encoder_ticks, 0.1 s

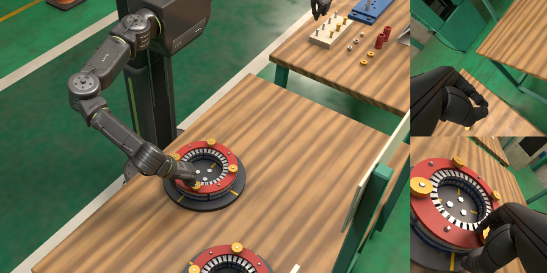R joints 80 80 -90 78 127 -66 -76, 469 -460 80, 1 0 -100, 47 88 0, 27, tips 13 12 104, 13 66 105, 5 36 62, -8 34 55, -18 32 50. L joints 142 88 -126 118 91 -68 14, 452 357 239, 1 0 -100, -95 30 -1, 0, tips 12 -33 103, 16 -42 105, 5 -37 57, -8 -34 51, -18 -34 46. Torso joints 713. Base. Camera 1041 -1088 1172, -42 54 -72, 79 61 -1
2956,2963,1021,2933,3493,1295,1186,27,13,12,104,13,66,105,5,36,62,-8,34,55,-18,32,50,3669,3051,619,3388,3083,1278,2202,0,12,-33,103,16,-42,105,5,-37,57,-8,-34,51,-18,-34,46,713,0,0,2048

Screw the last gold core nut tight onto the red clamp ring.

2955,2940,1025,2918,3489,1296,1196,30,13,12,104,13,71,105,5,36,62,-8,34,55,-18,32,49,3669,3051,619,3389,3082,1278,2202,0,12,-37,102,16,-43,105,5,-37,58,-8,-34,51,-17,-34,46,713,0,0,2048
